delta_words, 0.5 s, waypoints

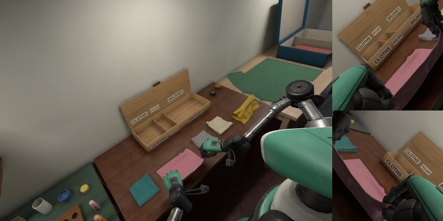R 88 789 512, -23 97 12, -86 -26 43, 0, tips 14 46 122, 22 54 125, 4 54 124, -12 49 122, -28 52 109. L -68 787 379, -6 97 24, 25 25 -94, 0, tips 12 -41 125, 17 -50 125, 4 -49 126, -12 -47 122, -27 -49 110. Base. Camera 1692, -10 65 75, 99 15 0

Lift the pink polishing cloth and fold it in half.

R left 13 away 15 tipnear 3 ccw 1 tipright 7t504514494i498491496m500496498r500500500l500500500 L left 18 up 5 away 23 tipnear 7 tipright 2t505476490i502514495m500507496r500500500l500500500 B500500500
